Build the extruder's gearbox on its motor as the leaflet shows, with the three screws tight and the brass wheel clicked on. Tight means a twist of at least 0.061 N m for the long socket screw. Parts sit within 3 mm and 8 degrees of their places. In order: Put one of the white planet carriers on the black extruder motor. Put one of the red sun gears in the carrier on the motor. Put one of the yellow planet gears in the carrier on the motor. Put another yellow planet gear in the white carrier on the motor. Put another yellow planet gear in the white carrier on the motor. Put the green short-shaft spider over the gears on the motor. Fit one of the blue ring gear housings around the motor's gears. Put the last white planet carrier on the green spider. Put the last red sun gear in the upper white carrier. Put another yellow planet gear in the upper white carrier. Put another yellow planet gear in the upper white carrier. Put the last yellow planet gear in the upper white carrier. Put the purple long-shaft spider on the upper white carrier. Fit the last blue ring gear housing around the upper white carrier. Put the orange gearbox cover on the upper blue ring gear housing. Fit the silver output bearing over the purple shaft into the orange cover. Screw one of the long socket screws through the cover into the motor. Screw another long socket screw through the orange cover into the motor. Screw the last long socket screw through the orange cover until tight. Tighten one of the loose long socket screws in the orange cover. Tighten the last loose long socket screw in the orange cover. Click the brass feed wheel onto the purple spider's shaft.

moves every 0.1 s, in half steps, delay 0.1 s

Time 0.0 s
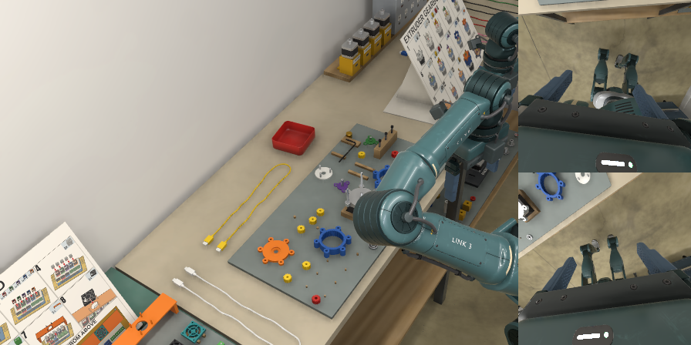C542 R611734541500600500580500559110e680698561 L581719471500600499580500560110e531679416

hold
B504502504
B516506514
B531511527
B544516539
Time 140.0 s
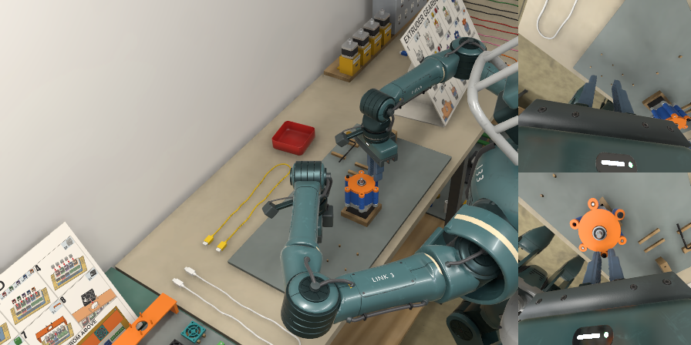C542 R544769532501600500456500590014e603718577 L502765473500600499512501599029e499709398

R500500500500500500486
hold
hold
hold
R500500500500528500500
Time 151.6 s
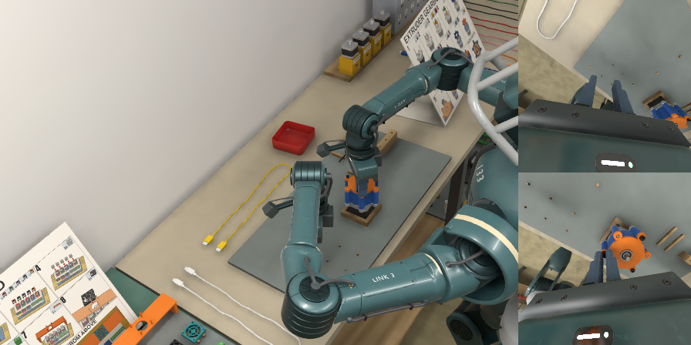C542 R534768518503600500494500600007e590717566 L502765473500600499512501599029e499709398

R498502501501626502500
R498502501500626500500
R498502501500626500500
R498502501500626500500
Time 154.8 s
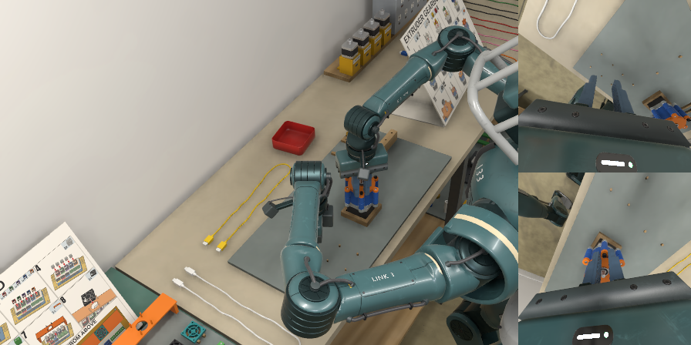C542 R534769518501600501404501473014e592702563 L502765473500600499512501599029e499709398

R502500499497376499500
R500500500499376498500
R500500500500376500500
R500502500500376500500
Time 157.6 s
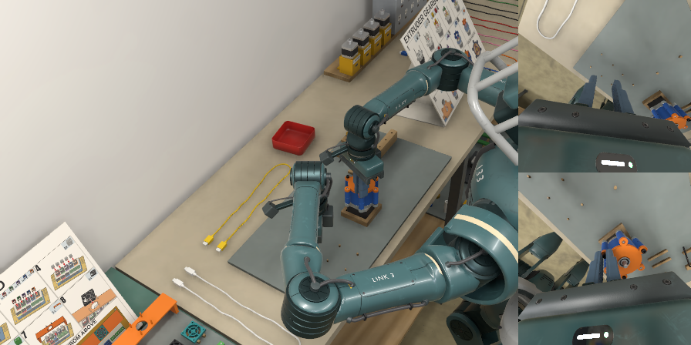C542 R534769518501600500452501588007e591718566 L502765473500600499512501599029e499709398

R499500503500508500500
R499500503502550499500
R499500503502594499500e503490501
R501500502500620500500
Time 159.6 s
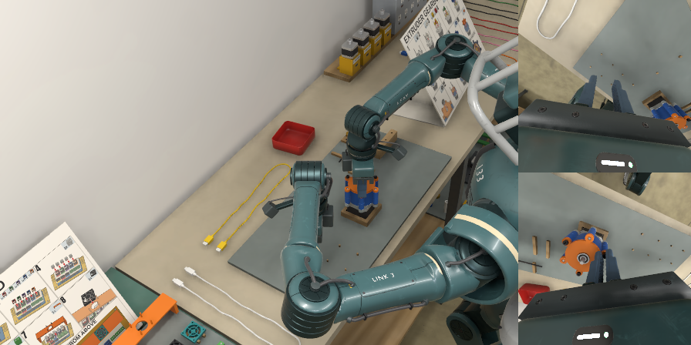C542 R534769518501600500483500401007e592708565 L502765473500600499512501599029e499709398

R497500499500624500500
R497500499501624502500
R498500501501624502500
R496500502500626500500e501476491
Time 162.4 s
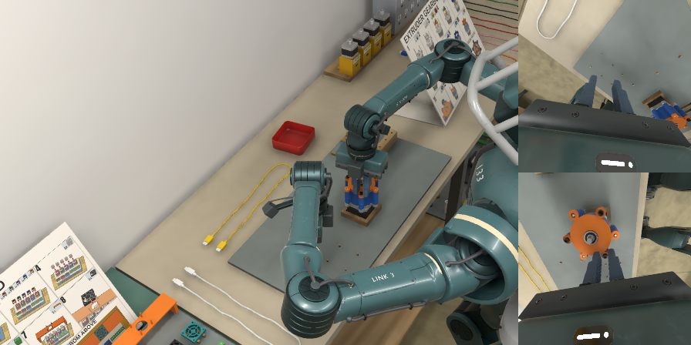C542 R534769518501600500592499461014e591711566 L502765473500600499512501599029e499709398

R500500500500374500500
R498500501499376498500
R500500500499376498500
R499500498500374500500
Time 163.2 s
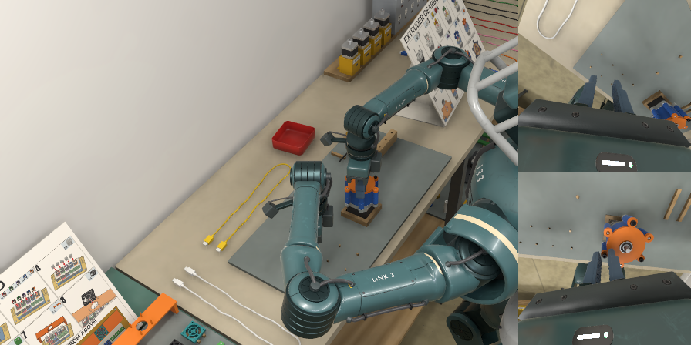C542 R534769518501600500518500598014e591716566 L502765473500600499512501599029e499709398

R499500498500382500500
R499500498500424500500
hold
R500500500500496500500
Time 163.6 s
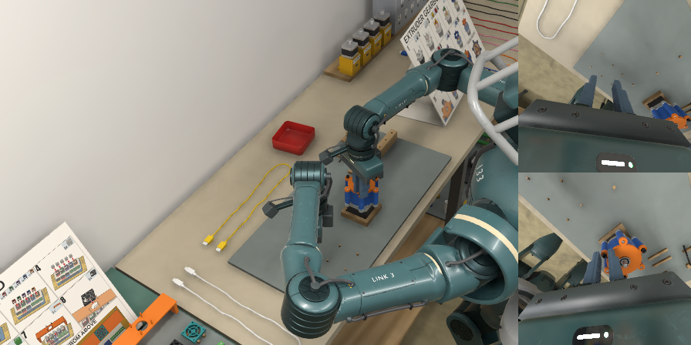C542 R534769518501600500452500588014e590718566 L502765473500600499512501599029e499709398

hold
R501500502500500500486
hold
hold
hold
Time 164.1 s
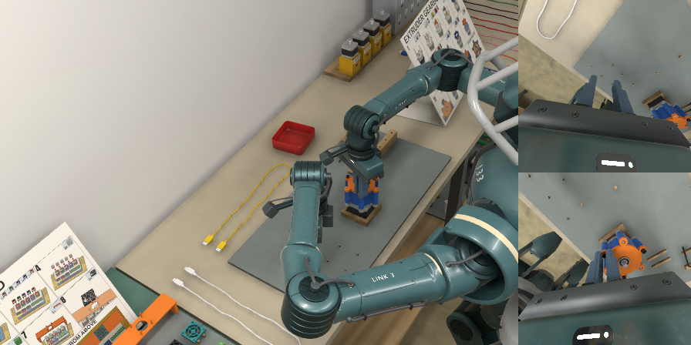C542 R534769518501600500452500588008e590718566 L502765473500600499512501599029e499709398

R498500501500508500500
R498500501500550500500e503490501
R499500503501596502500
R499500503501620502500
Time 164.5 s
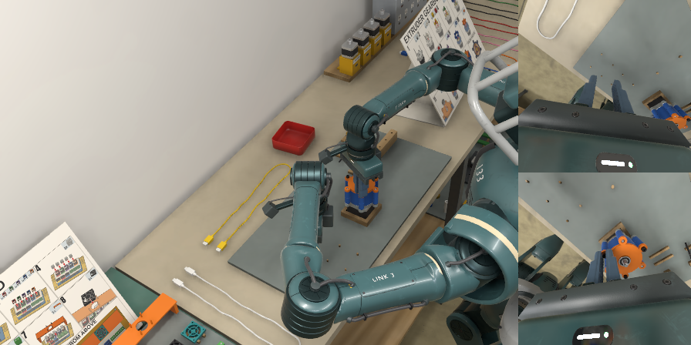C542 R534769518501600500464500593007e590717566 L502765473500600499512501599029e499709398

R501500502500624500500
R501500502500624500500
R501500502502626499500
R501500502502626499500
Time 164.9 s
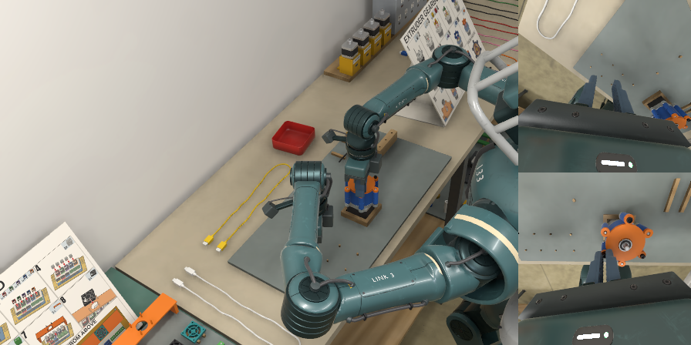C542 R534769518501600500549500587007e591715566 L502765473500600499512501599029e499709398

R501500502500624500500
R501500502501624502500
R501500502503624501500
R503500501502624499500e501482497
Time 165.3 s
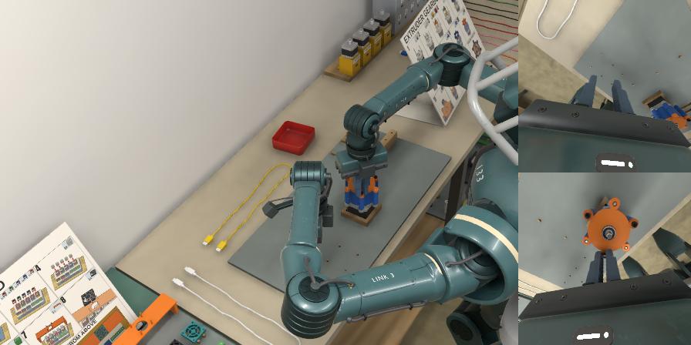C542 R534769518501600500599499516007e591714567 L502765473500600499512501599029e499709398

R502500499500626500500
R502500499500624500500
R500500500500624500500
R500500500500624500500
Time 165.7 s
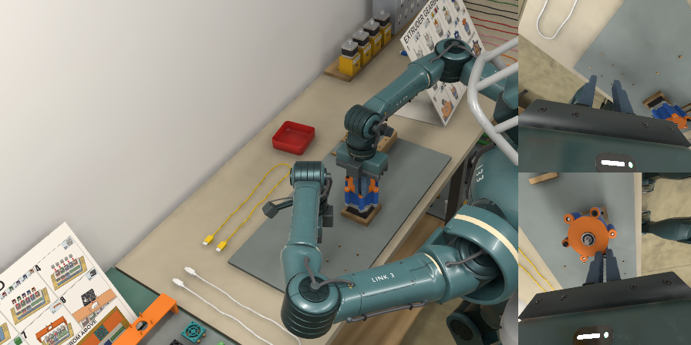C542 R534769518501600500574499433007e591711566 L502765473500600499512501599029e499709398

R500500500502626499500
R500500500502626499500
R500500500503624501500
R500500500501624502500e502478495
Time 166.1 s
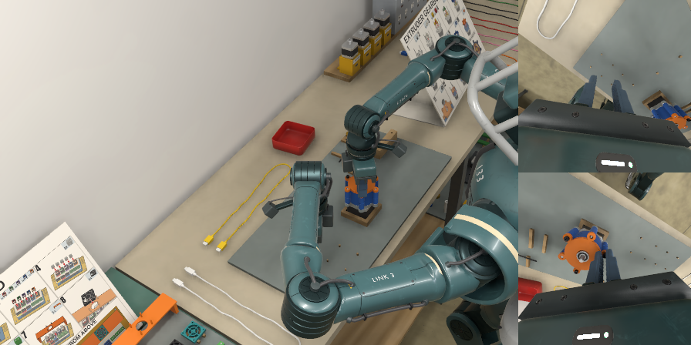C542 R535769518501600499493500400007e592708566 L502765473500600499512501599029e499709398

R499500498500624500500
R497500499500624500500
R498500501500624500500
R498500501502624499500
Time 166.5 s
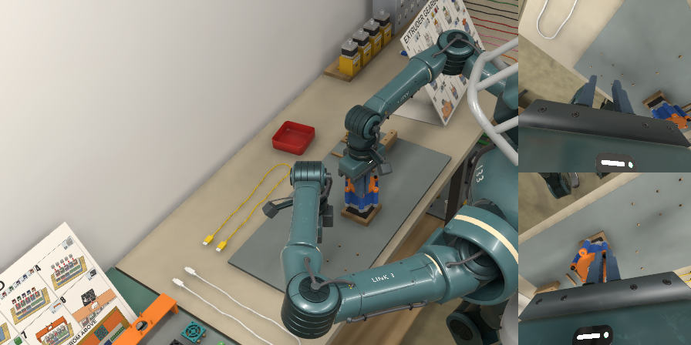C542 R534769518501600500418500443007e592704565 L502765473500600499512501599029e499709398

R498500501502626499500
R498500501500626500500
R498500501501616502510
R498500501500574500507
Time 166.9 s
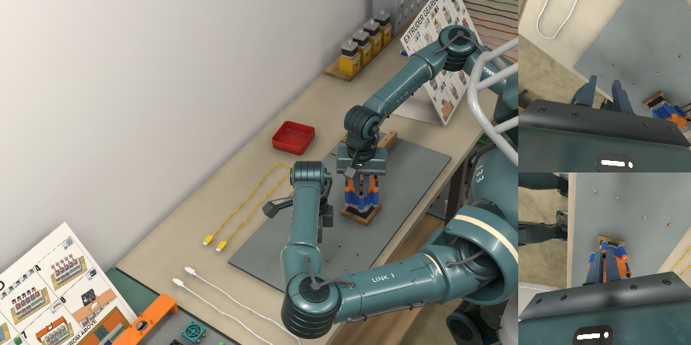C542 R534769518501600500404501528007e592700563 L502765473500600499512501599029e499709398

R500500500500530500500
hold
R500500500500492500500
R500500500500450500500
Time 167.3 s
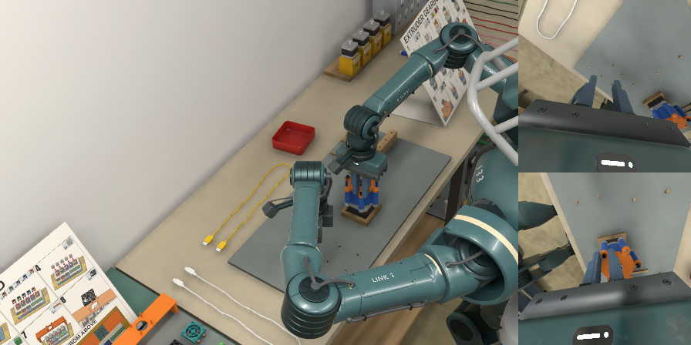C542 R534769518501600500419501558014e592699562 L502765473500600499512501599029e499709398

R502500499500404500500
R502500499500380500500
R502500499500376500500
R500500500500374500500
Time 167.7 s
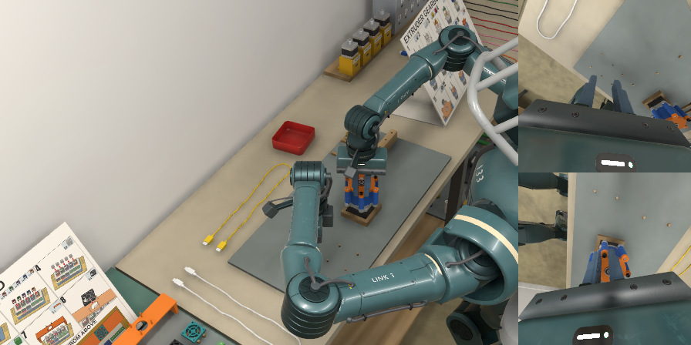C542 R534769518501600500400501506014e592702564 L502765473500600499512501599029e499709398

R500500500500374500500
R501500502500376500500
R501500502500376500500e500510504
R501500502500376500500
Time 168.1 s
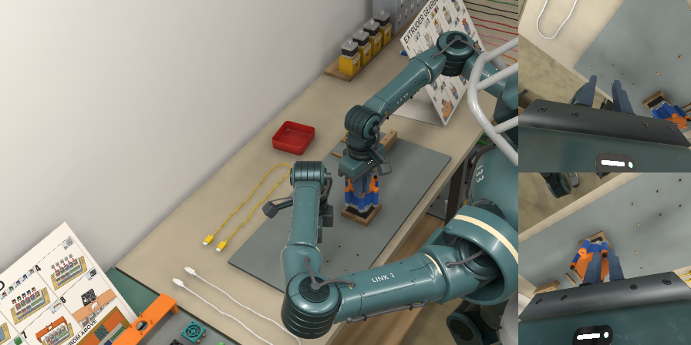C542 R534769518501600500433500426014e592706565 L502765473500600499512501599029e499709398

R500500500500376500500
R500502500500374500500
R500500500500376500500
R500500500499376498500
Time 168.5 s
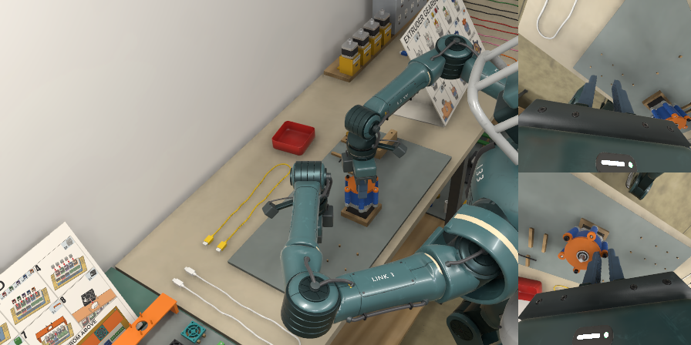C542 R534769518501600500517500401014e592709566 L502765473500600499512501599029e499709398

R500500500499376498500
R498500501500374500500
R500500500498374501500
R500500500500376500500
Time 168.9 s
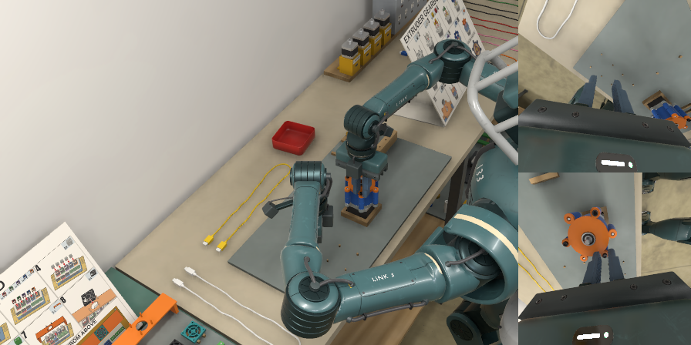C542 R534769518501600500587499451014e591712566 L502765473500600499512501599029e499709398

R498500501500376500500
R500500500500376500500
R500500500499376498500
R500500500500374500500
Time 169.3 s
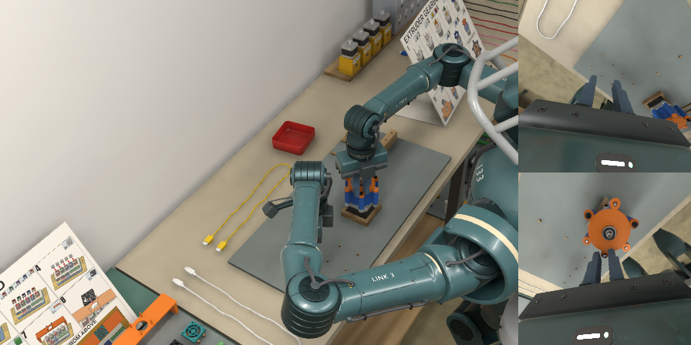C542 R534769518501600500593499538014e591715566 L502765473500600499512501599029e499709398

R497500499500376500500
R500500500500376500500
R500500500499376498500
R500500500499374498500
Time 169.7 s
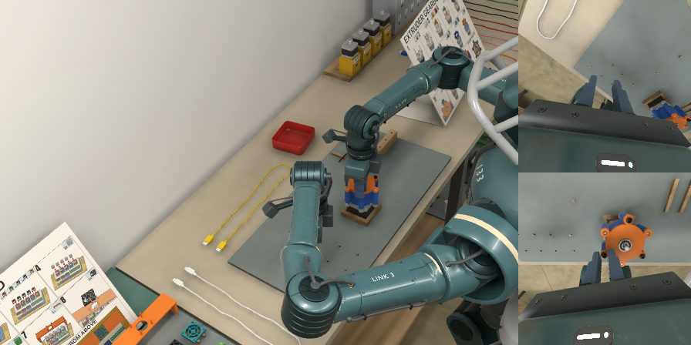C542 R534769518501600500529500596014e591716566 L502765473500600499512501599029e499709398

R499500498500384500500
R499500498500426500500
R500500500500470500500
hold
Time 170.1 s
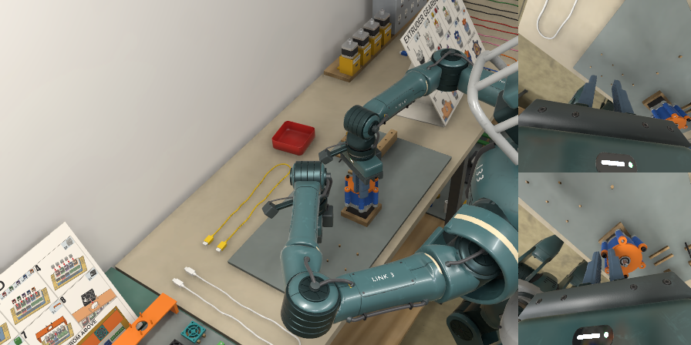C542 R534769518501600500454500589014e590718566 L502765473500600499512501599029e499709398

hold
R500502500
R500502500500500500486
hold
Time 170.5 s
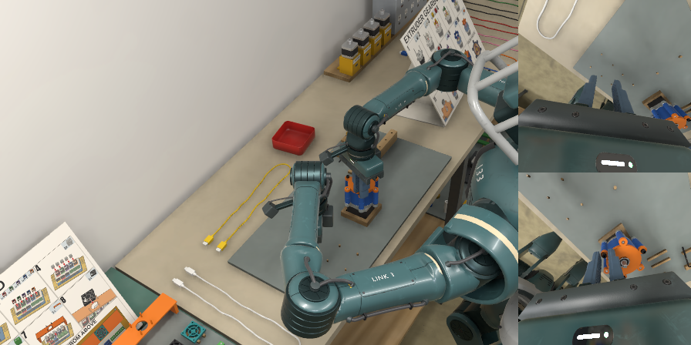C542 R534769518501600500452500588014e590718566 L502765473500600499512501599029e499709398

hold
hold
R501500502500510500500
R501500502500550500500e503490501
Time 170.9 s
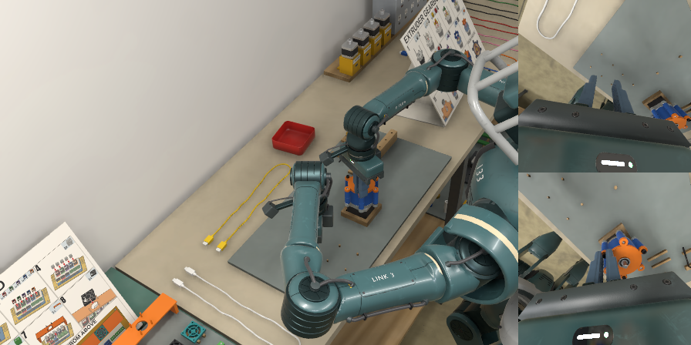C542 R534769518501600500452500588007e590718566 L502765473500600499512501599029e499709398

R501500502500596500500
R501500502502620499500
R501500502502624499500
R501500502500624500500
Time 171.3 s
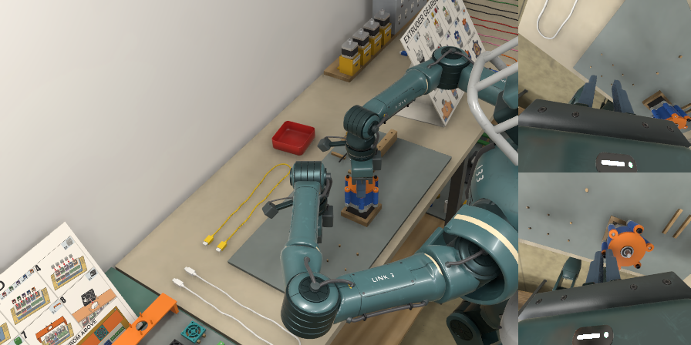C542 R534769518501600500518500598007e591716566 L502765473500600499512501599029e499709398

R501500502500626500500
R501500502502626499500
R501500502502624499500
R503500501503624501500
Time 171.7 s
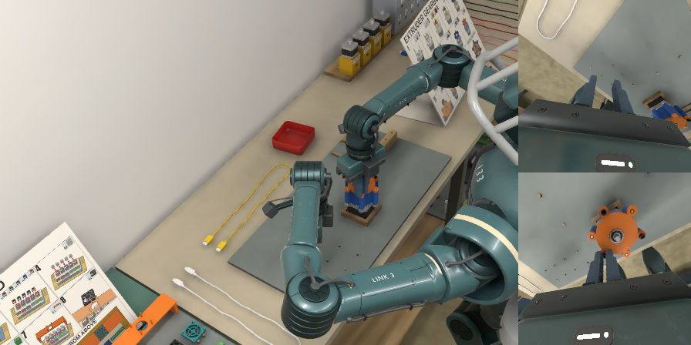C542 R534769518502600500588499547007e591715566 L502765473500600499512501599029e499709398

R503500501501624502500
R502500499500624500500e502486499
R502500499500624500500
R500500500500626500500
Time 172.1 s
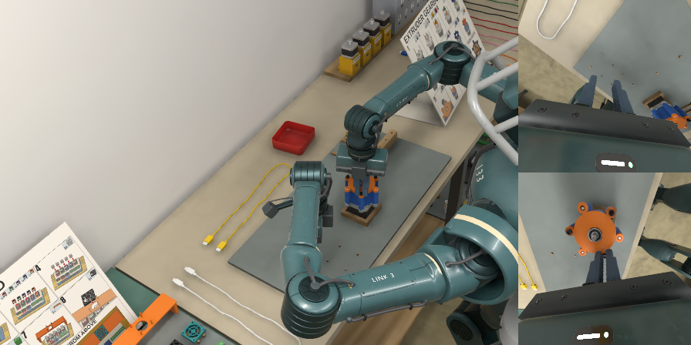C542 R534769518501600500592499461007e591713567 L502765473500600499512501599029e499709398

R500500500500624500500
R500500500502624499500
R500500500502624499500
R500500500502626499500
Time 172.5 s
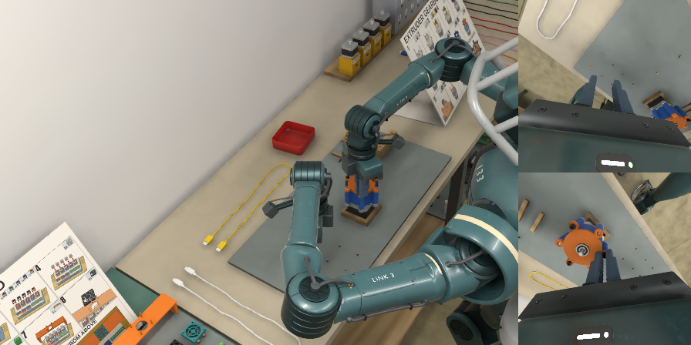C542 R535769518501600500527499404007e592711566 L502765473500600499512501599029e499709398

R499500498501626502500e503478497
R499500498503624501500
R498500501502624499500
R498500501500626500500
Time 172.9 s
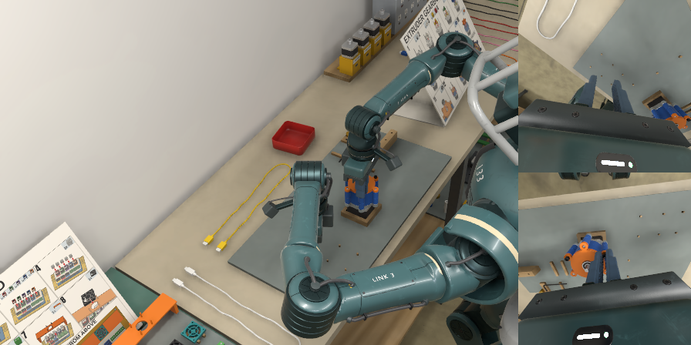C542 R535769518501600500442500419007e592707565 L502765473500600499512501599029e499709398

R498500501500626500500
R498500501500624500500
R498500501502624499500
R498500501502624499500
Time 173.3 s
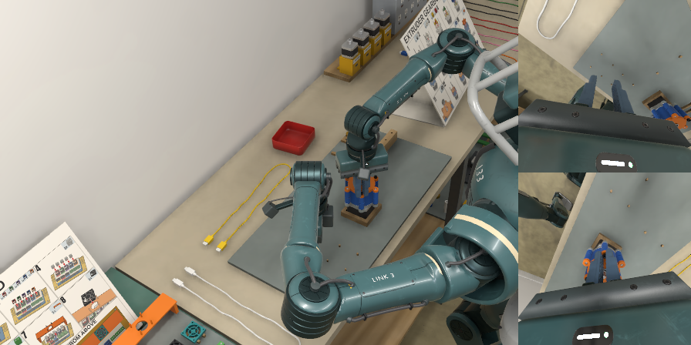C542 R534769518501600499400501495007e592704564 L502765473500600499512501599029e499709398

R499500503503616501510
R499500503501576502507
R499500503500530500500
hold
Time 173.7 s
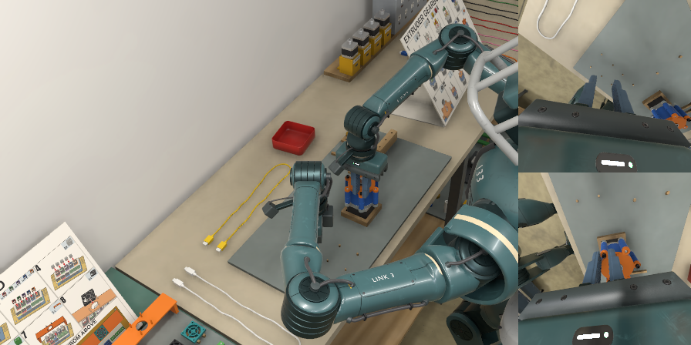C542 R534769518501600500418500558014e592700563 L502765473500600499512501599029e499709398

R501500497500492500500
R501500497500452500500
R502500499500410500500
R500500500500388500500
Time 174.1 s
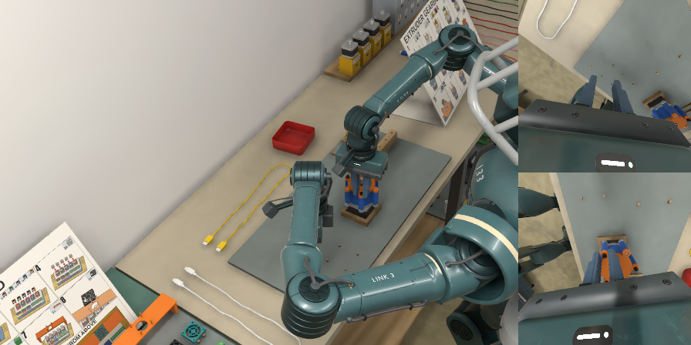C542 R534769518501600500408501539014e592701563 L502765473500600499512501599029e499709398

R500498500500382500500
R500500500500382500500
R500500500500384500500e500512504
R503500501500384500500
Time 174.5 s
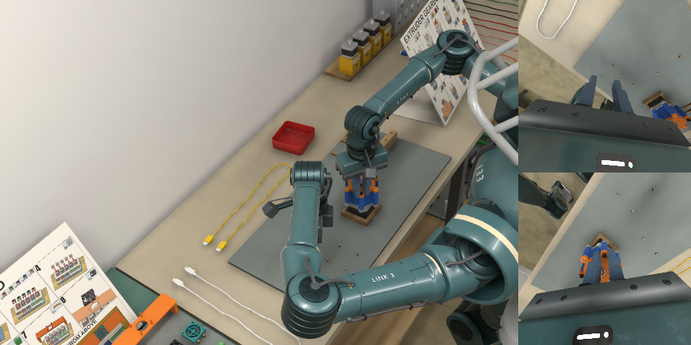C542 R534769518501600500410500457014e592705565 L502765473500600499512501599029e499709398

R503500501500382500500
R500500500500382500500
R500500500499382498500
R500500500499382498500
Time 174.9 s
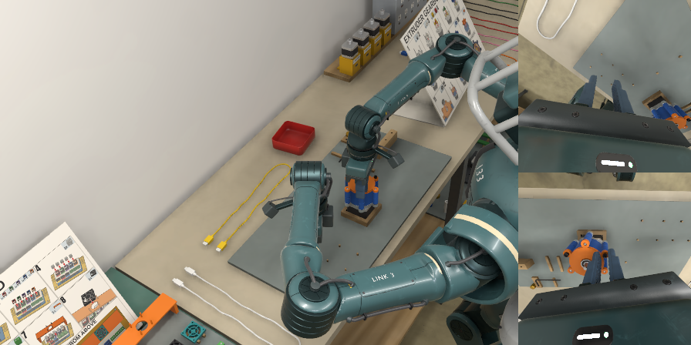C542 R534769518501600500472500404014e592707566 L502765473500600499512501599029e499709398

R501500502500384500500
R500500500498384501500
R500500500500382500500
R498500501500382500500
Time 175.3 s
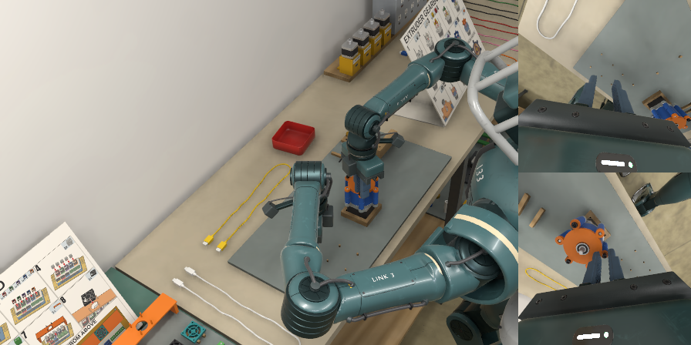C542 R535769518501600500552499415014e591711566 L502765473500600499512501599029e499709398

R500500500500382500500
R498500501500384500500
R498500501500384500500
R500500500499382498500
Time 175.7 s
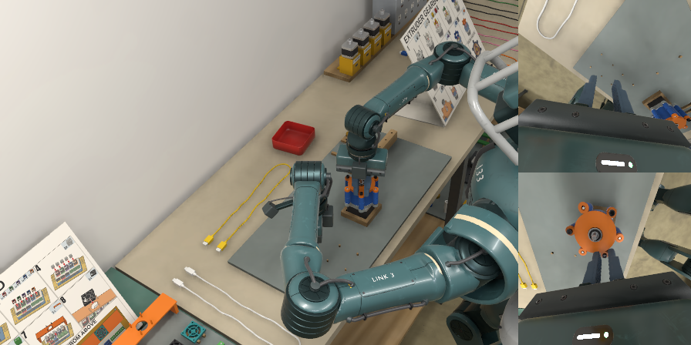C542 R534769518501600500598499483014e591713567 L502765473500600499512501599029e499709398

R500502500499382498500
R498500501500384500500e500502500
R498500501500382500500
R499500498500382500500
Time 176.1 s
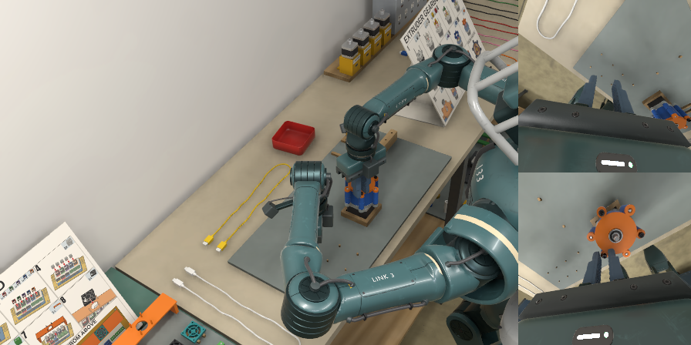C542 R534769518501600500579499562014e591715566 L502765473500600499512501599029e499709398

R499500498499390498500
R500500500500430500500
R500500500500472500500
hold
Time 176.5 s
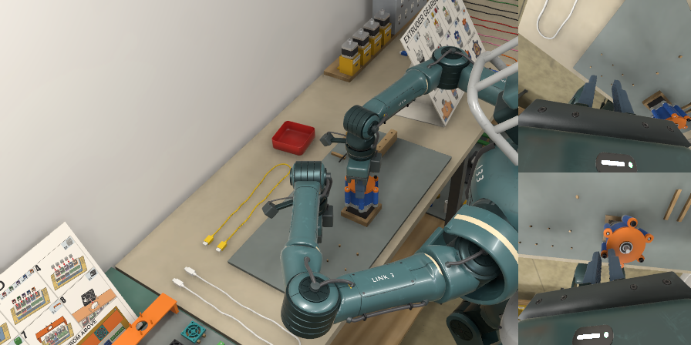C542 R534769518501600500527499596014e591716566 L502765473500600499512501599029e499709398

hold
R500500500500502500486
hold
R500500500500500500500
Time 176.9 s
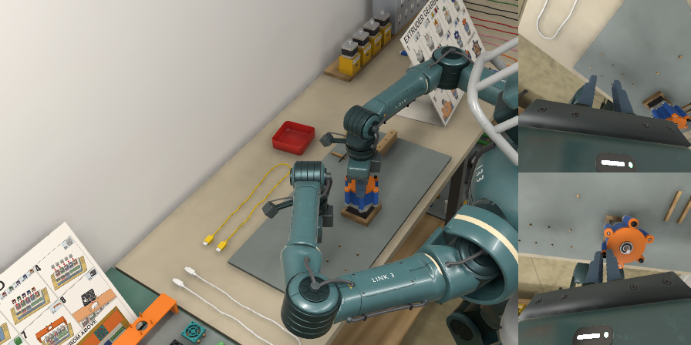C542 R534769518501600500527500596008e591716566 L502765473500600499512501599029e499709398

hold
R500500500500508500500
R501500502500550500500
R501500502500594500500
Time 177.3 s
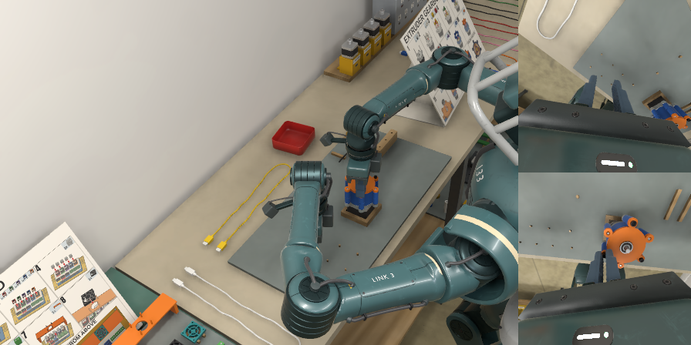C542 R534769518501600500532500595007e591716566 L502765473500600499512501599029e499709398

R503500501500618500500
R503500501500624500500
R502500499500624500500
R502500499502624499500e502486499
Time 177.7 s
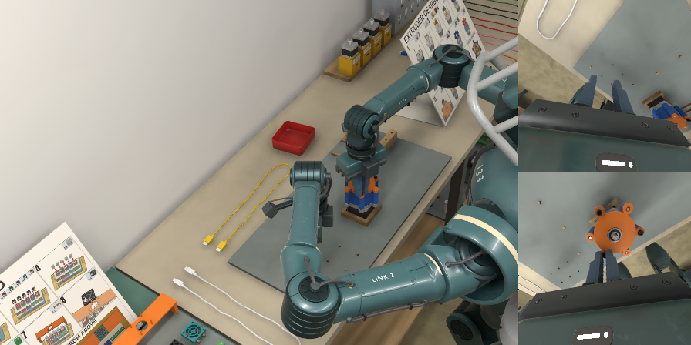C542 R534769518501600500592499539007e591715567 L502765473500600499512501599029e499709398

R502500499502624499500
R502500499500624500500
R501500497500624500500
R499500498500624500500
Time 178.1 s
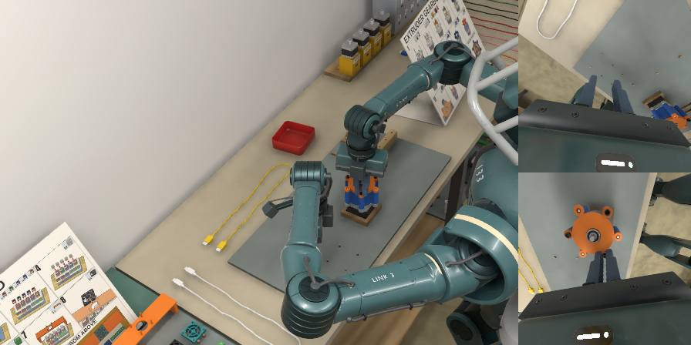C542 R534769518501600500589499454007e591713566 L502765473500600499512501599029e499709398

R499500498500624500500
R499500498501624502500e501484497
R499500498501624502500
R499500498500624500500
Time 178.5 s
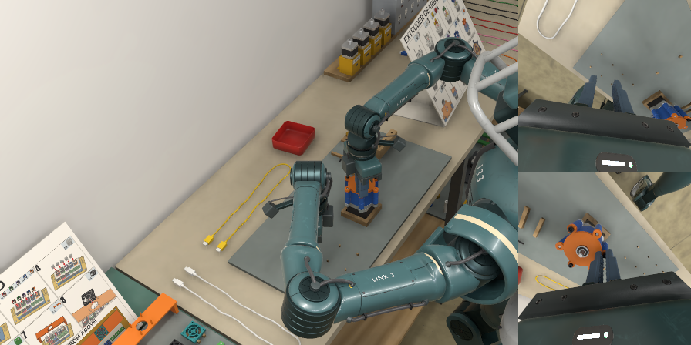C542 R535769518501600500519500402007e591710566 L502765473500600499512501599029e499709398

R497500499500624500500
R497500499500626500500e499478492
R497500499502624499500
R497500499500616500500
